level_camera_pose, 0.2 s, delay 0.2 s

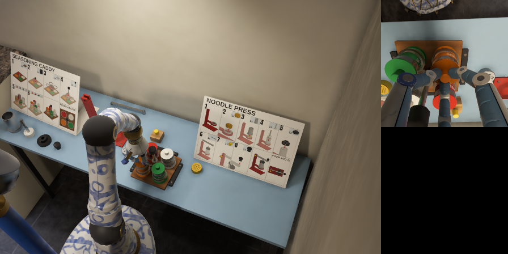R -277 1331 863, 0 100 1, -57 -1 82, 12, tips 0 -14 146, 13 8 146, -12 7 146. Base. Camera 2195, -4 79 61, 100 5 0
R431833466500600501443499582012t500500500i500500500m500500500 B500500500

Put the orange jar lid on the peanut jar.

R431833466500600500443500583016t500498500i501501500m499501500
